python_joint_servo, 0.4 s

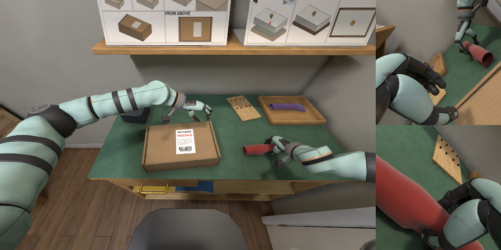R joints 56 98 -87 130 18 -45 111, 420 -361 29, 14 0 -99, 99 0 14, 16, tips 13 23 104, 17 52 105, 3 52 105. L joints 79 42 -69 92 126 -40 -33, 495 -62 144, 2 -39 -92, -3 92 -39, 29, tips 12 -19 104, 18 -60 105, 3 -60 105. Torso joints 221. Base. Head 0 43. Camera 154 -1 537, 62 0 -79, 0 -100 0
right.servo_j([0.985, 1.715, -1.524, 2.270, 0.319, -0.793, 1.935])
right.gripper.move(0.016)
right.move_thumb(0.013, 0.023, 0.104)
right.move_index(0.017, 0.052, 0.105)
right.move_middle(0.003, 0.052, 0.105)
left.servo_j([1.378, 0.727, -1.208, 1.601, 2.197, -0.697, -0.569])
left.gripper.move(0.029)
left.move_thumb(0.012, -0.019, 0.104)
left.move_index(0.018, -0.060, 0.105)
left.move_middle(0.003, -0.060, 0.105)
torso.move(0.221)
base.move(0.000, 0.000, 0.000)
head.move(0.001, 0.751)

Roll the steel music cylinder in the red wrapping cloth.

right.servo_j([0.988, 1.715, -1.527, 2.271, 0.333, -0.791, 1.924])
right.gripper.move(0.002)
right.move_thumb(0.014, 0.039, 0.100)
right.move_index(0.017, 0.041, 0.101)
right.move_middle(0.004, 0.047, 0.103)
left.move_thumb(0.013, -0.019, 0.104)
left.move_index(0.018, -0.059, 0.105)
head.move(-0.001, 0.750)
